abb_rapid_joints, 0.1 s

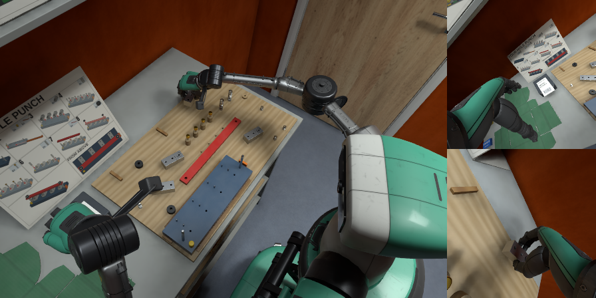R joints 101 35 -98 59 66 -50 14, 743 -291 899, 10 -33 -94, 97 25 1, 25, tips 15 27 124, 24 67 125, 6 67 125, -10 40 60, -21 40 54. L joints 104 60 -41 96 76 -110 26, 492 338 1221, 0 0 -100, -100 0 0, 96, tips 15 12 123, 21 -106 124, 4 -106 125, -13 -107 122, -28 -104 102. Torso joints 207. Base. Camera 228 393 1813, 25 -50 -83, -83 -55 8
T_ROB_R: MoveAbsJ [100.5,35.3,-98.5,58.6,66.3,-49.8,13.6], vmax, fine, tool0;
T_ROB_R: g_MoveTo 24.6;
T_ROB_R: Set_thumb [15.4,27.5,124.1];
T_ROB_R: Set_index [23.9,67.1,125.1];
T_ROB_R: Set_middle [6.0,67.1,125.0];
T_ROB_R: Set_ring [-9.5,40.2,59.7];
T_ROB_R: Set_little [-21.1,39.6,54.1];
T_ROB_L: MoveAbsJ [104.0,60.4,-41.5,95.9,75.7,-110.1,26.3], vmax, fine, tool0;
T_ROB_L: g_MoveTo 96.0;
T_ROB_L: Set_thumb [15.1,12.0,123.1];
T_ROB_L: Set_index [21.1,-105.7,124.2];
T_ROB_L: Set_middle [4.0,-106.2,125.3];
T_ROB_L: Set_ring [-12.5,-106.9,121.5];
T_ROB_L: Set_little [-28.1,-104.4,102.2];
Set_torso [207.1];
Set_base [0.0,0.0,0.0];

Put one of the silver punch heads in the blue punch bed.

T_ROB_R: MoveAbsJ [106.1,36.0,-100.8,64.3,65.0,-56.6,22.1], vmax, fine, tool0;
T_ROB_R: g_MoveTo 9.7;
T_ROB_R: Set_thumb [17.1,48.6,117.2];
T_ROB_R: Set_index [22.6,56.3,122.1];
T_ROB_R: Set_middle [5.5,56.2,121.2];
T_ROB_R: Set_ring [-9.6,41.2,57.1];
T_ROB_R: Set_little [-20.9,40.1,53.1];
T_ROB_L: MoveAbsJ [104.2,60.4,-41.4,95.8,75.8,-110.2,26.2], vmax, fine, tool0;
Set_torso [206.1];
Set_base [0.1,0.1,0.0];
